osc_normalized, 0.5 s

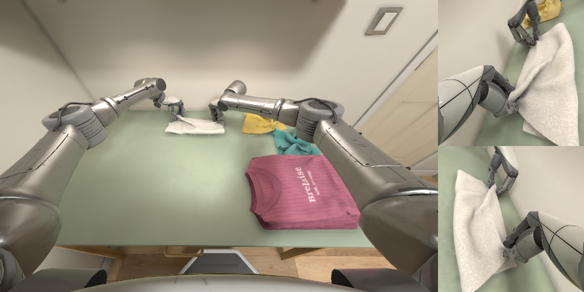R 802 15 781, 0 -1 -100, 71 70 -1, 5, tips 16 35 135, 26 55 136, 6 56 136, -11 59 131. L 827 231 778, 0 0 -100, -61 79 0, 9, tips 16 -35 135, 25 -62 136, 6 -59 136, -11 -59 132. Base. Head 0 49. Camera 134 1 1328, 66 0 -76, 0 -100 0

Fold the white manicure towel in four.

[0.000, 0.000, 0.000, 0.000, 0.000, 0.000, 1.00, 0.028, 0.224, -0.104, -0.032, -0.104, -0.054, -0.005, -0.052, -0.032, 0.000, -0.035, 0.001, 0.000, 0.000, 0.000, 0.000, 0.000, 0.000, 1.00, 0.004, -0.034, 0.001, 0.000, 0.048, -0.002, 0.001, 0.040, 0.001, 0.000, 0.032, 0.001, 0.000, 0.000, 0.000, 0.000, 0.000]
